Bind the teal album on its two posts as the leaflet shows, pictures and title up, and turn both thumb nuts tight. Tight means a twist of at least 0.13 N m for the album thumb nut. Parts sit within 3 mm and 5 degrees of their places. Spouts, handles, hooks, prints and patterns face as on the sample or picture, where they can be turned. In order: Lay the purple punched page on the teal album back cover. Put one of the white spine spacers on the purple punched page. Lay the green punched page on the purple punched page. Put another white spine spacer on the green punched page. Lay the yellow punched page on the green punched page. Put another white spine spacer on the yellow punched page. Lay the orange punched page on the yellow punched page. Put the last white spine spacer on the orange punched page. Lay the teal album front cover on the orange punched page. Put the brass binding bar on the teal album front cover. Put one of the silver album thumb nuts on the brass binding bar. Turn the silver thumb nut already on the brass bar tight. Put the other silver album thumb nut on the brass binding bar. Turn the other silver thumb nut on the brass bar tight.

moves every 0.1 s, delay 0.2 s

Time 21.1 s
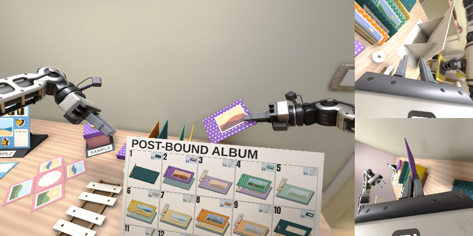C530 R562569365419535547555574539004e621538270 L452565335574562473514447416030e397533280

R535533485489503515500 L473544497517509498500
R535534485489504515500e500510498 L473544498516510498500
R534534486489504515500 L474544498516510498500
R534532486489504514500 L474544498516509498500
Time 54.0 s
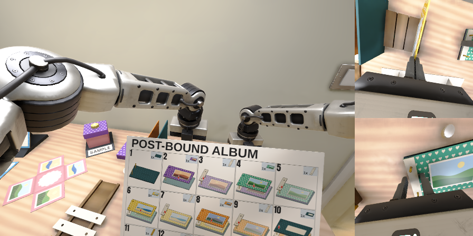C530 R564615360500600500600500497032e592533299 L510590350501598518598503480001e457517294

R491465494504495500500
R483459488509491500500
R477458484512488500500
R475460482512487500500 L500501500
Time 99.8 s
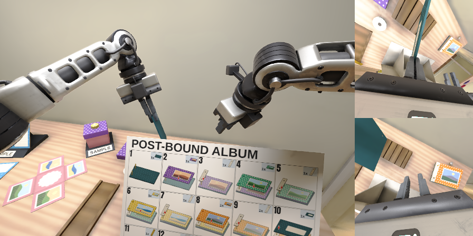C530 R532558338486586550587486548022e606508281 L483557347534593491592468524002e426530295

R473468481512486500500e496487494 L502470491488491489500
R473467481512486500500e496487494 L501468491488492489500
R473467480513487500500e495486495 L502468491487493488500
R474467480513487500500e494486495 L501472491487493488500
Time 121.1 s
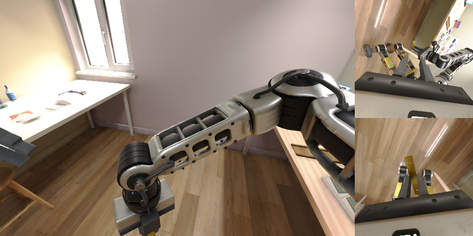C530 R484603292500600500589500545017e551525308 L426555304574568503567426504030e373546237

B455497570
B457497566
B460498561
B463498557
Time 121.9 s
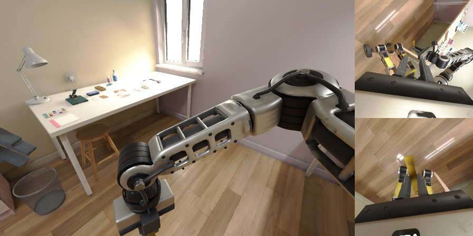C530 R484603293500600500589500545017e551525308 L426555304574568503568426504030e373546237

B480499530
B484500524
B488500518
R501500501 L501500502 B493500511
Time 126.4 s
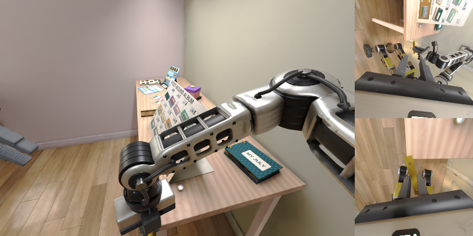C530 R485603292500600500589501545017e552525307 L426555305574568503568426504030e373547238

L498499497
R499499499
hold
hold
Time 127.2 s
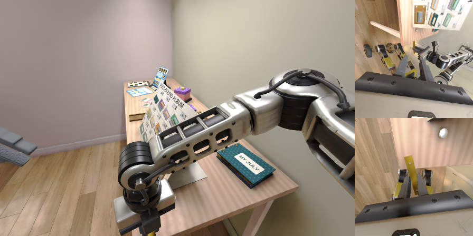C530 R484603293500600500589500545017e551525308 L426555304573568503568426504030e373547238

R535501518500514500500
R542501521500517500500
R545501523500519500500
R546501524500519499500
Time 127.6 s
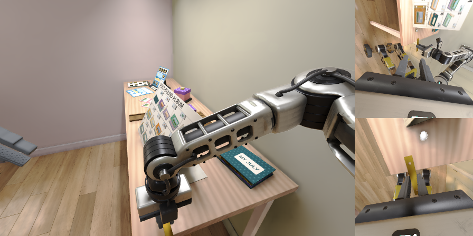C530 R496603299499600500595501531017e561524307 L426555304574568503568426504030e373547238

R546501524500519499500
R546501524500519499500e542497484
R545501524500518500500
R543501525500518500500
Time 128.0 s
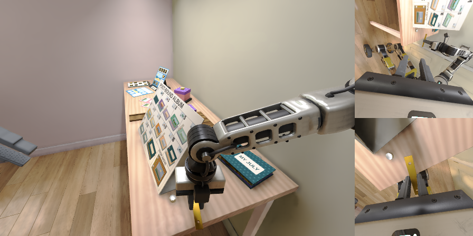C530 R516603309499600500600501502017e581524303 L426555304574568503568426504030e373547238

R540502527500519499500
R537502530500519499500
R532502533500518499500
R528502536500518500500
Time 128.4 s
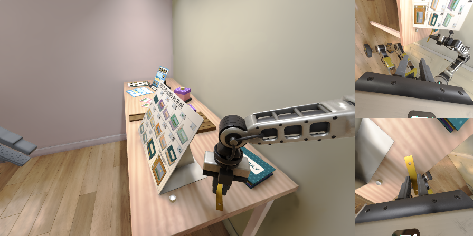C530 R534604320500600500597500474017e596525296 L426555304574568503568426504030e373547238

R524502539501518500500
R521502541501519499500e494503505
R519502542500519499500e489502508
R519502543500518500500e487503509
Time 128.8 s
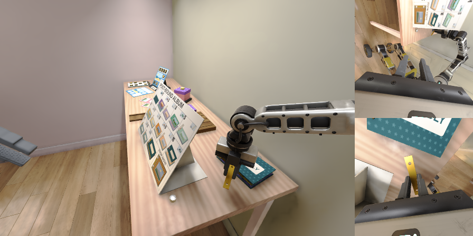C530 R546605336500600500586500449017e600527293 L426555304573568503568426504030e373547238

R519503543501518500500
R520503542501519499500
R519502542501518499500
R518502540501517500500
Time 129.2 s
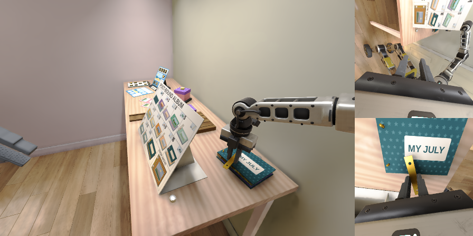C530 R554606355500600500568500427017e594529298 L426555304573568503568426504030e373547238

R514502530501513500500
R509501519501508500500
R504500509500504500500
R501500503
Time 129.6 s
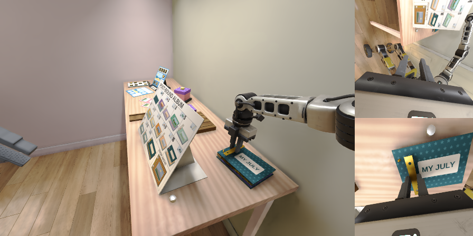C530 R561607370500600500550500413017e584534303 L426555304573568503568426504030e373547238

hold
hold
R497500505
R495500510
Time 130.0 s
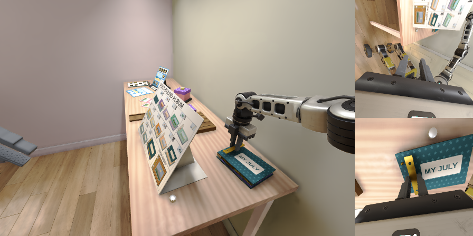C530 R562607371500600500548500412017e582536304 L426555304573568503568426504030e373547238

R493501511501500499500
R495501509
R498502505
R499503502
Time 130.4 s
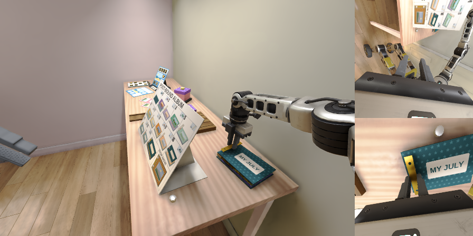C530 R560607375501600500548500412017e577537306 L426555304573568503568426504030e373547238

R499505500
R500507500
R500507500
R500506500
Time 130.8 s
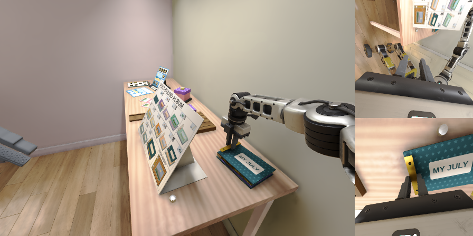C530 R559609376501600501548500412017e574539306 L426555304573568503568426504030e373547238

R500504500
hold
hold
hold
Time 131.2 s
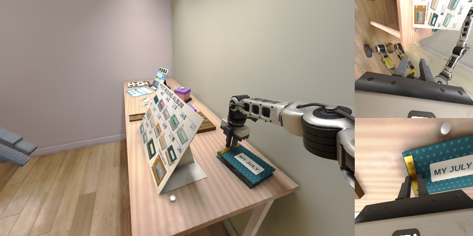C530 R559612376501600501548500412017e573540307 L426555304573568503568426504030e373547238

R497499495
R494499490
R492500486
R492500485499500501500
R493500487
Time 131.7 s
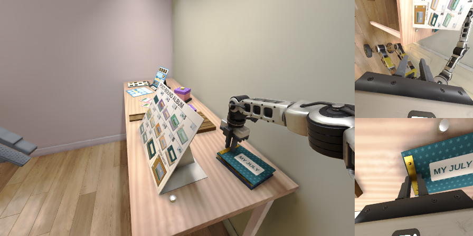C530 R558611374501600501548500412017e576539306 L426555304574568503568426504030e373547238

R494500490
R496500494
hold
hold
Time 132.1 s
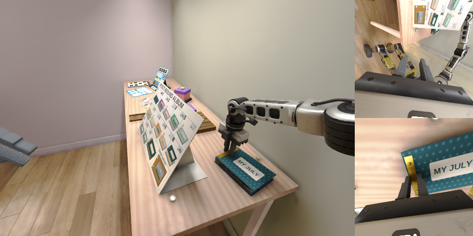C530 R555611368500600500548500412017e581537304 L426555304574568503568426504030e373547238

R500500500500500500510
R500500500501500500509
hold
hold
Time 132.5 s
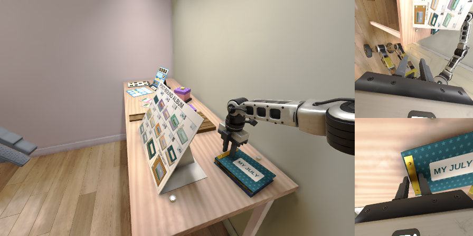C530 R554612368500600500548500412026e582536304 L426555304573568503568426504030e373547238

R500498499
R499491495499498499500
R497485488499495499500
R492488474500490499500
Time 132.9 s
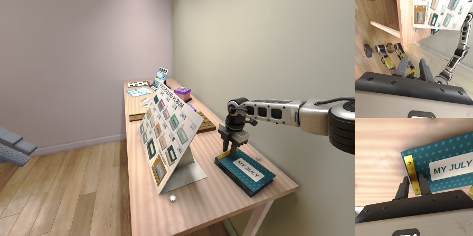C530 R554611367500600501548500413026e582536304 L426555304573568503568426504030e373547238

R488495460500485499500
R486498454499482499500
R485498453499482499500e518487488
R484498454499482499500
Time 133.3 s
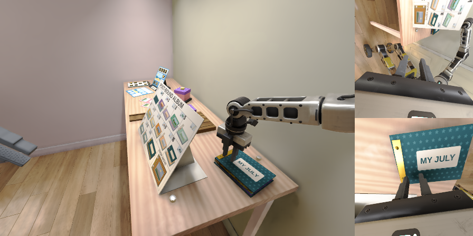C530 R550607354502600501563499422026e590530300 L426555304574568503568426504030e373547238

R483498454499482499508
R480499457499482499500
R476500460498482498500
R471500463498482498500
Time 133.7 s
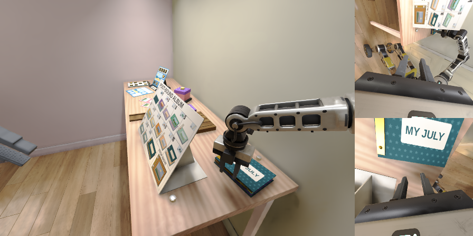C530 R543606334504600501582498442034e597526296 L426554304574568503568426504030e373547238

R466500465499482499500
R462501468499482499500e473495514
R459502470499482499500
R457502471499482499500
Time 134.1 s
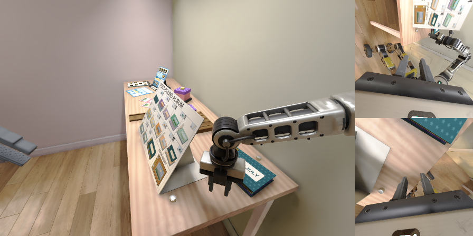C530 R530606318506600501594495467034e592524298 L426554304573568503568426504030e373547238

R458502472499482499500
R460502478499482499500
R464503485499482499500
R471504499499482499500
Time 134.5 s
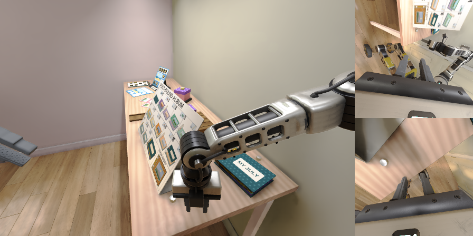C530 R512607306508600502599492494034e576524305 L426555304573568503568426504030e373547238

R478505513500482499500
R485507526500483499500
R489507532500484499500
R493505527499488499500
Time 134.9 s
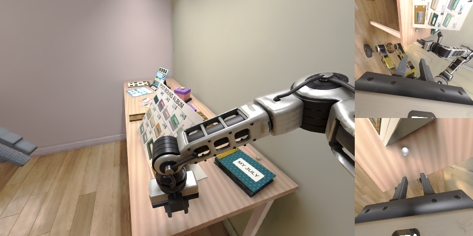C530 R500609308510599503597490521034e562526308 L426555304573568503568426504030e373547238

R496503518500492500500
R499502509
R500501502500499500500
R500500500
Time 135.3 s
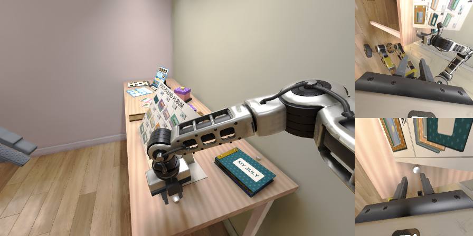C530 R497611318510599504593489536034e558529308 L426555304573568503568426504030e373547238

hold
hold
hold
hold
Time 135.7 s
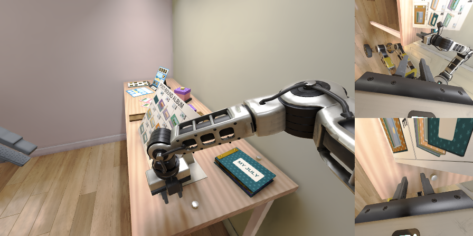C530 R497611318510599504593489536034e558529308 L426555304573568503568426504030e373547238

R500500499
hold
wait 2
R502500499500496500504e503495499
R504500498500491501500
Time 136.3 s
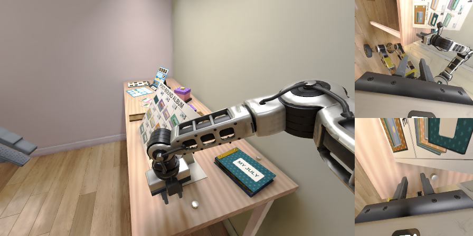C530 R497611318510599504593489536034e558529308 L426555304573568503568426504030e373547238

R506500497499487501500
R508500497498485501500
R508500497498484501500
R508500496499483501500
